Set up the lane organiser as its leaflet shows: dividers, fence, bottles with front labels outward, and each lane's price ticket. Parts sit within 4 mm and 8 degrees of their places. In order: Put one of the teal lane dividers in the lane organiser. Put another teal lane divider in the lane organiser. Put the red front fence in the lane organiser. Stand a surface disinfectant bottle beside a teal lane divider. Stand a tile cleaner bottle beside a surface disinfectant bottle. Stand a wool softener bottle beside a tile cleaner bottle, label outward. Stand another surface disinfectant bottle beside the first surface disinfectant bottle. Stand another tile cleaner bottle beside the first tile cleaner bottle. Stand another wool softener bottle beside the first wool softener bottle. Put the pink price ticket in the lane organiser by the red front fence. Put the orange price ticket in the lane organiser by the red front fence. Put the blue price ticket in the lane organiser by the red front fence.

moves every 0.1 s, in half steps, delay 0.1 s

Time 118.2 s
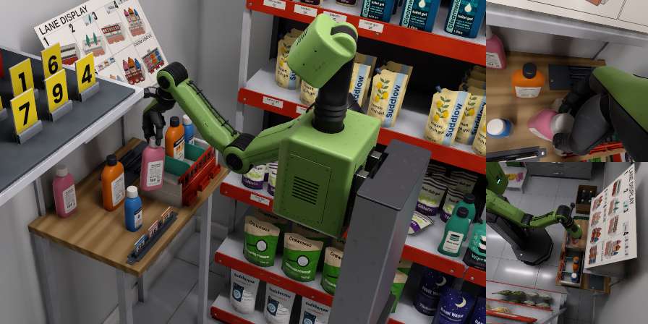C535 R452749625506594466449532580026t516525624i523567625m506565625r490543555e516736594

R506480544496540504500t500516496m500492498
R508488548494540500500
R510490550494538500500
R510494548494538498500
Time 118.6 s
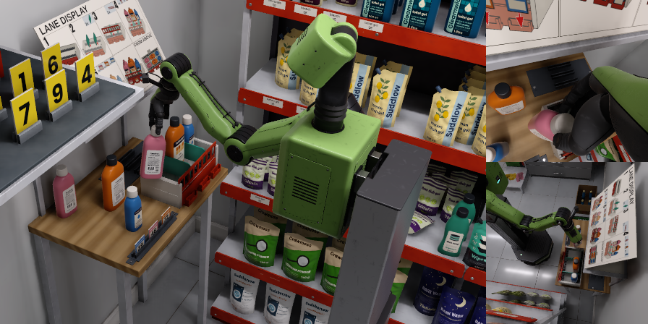C535 R452745634493592463473534590026t515525624i523567625m506566626r490543555e516733600

R508496546492538498500
R506494544490538496500
R504494542490538496500
R505492538490538496500
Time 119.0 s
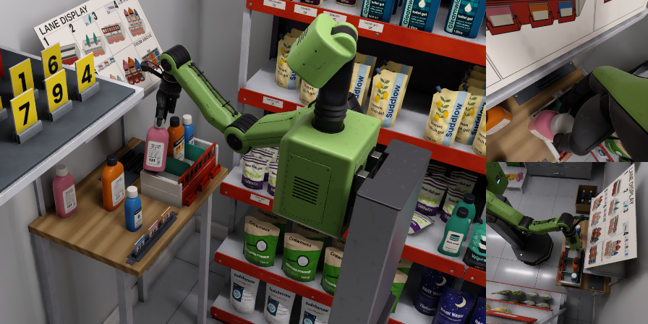C535 R454745644484590460499540591026t515525624i523567625m506566626r490543555e516727605

R505492534488536496500
R503490532488536494500
R503488528486536493500
R501486522486536491500
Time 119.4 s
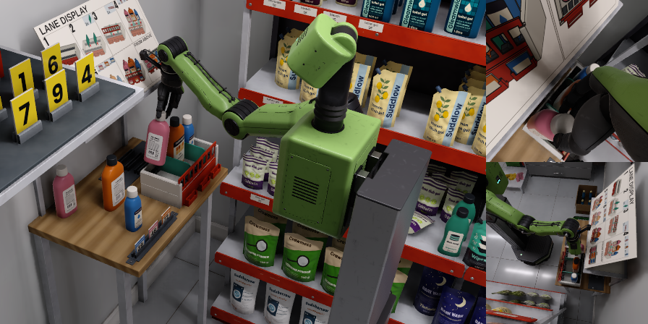C535 R454743652477588458525548584026t515525624i523567625m506566626r490543555e514718610

R503486516486536491500
R504486512486536491500
R504484508488536492500
R504484502488536492500
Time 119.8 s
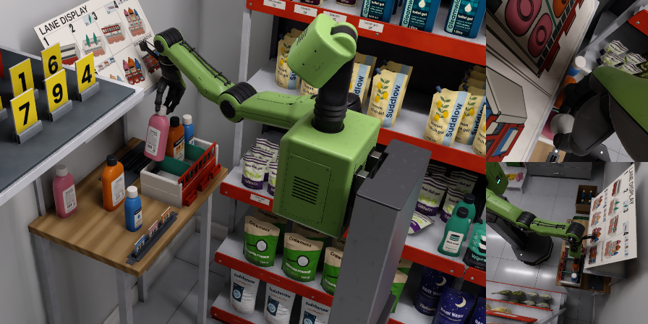C535 R454741656471585455549553569026t515525624i523567625m506566626r490543555e511706613

R506486498488536490500
R506486494490536490500
R506488492492536490500
R504490488494536490500
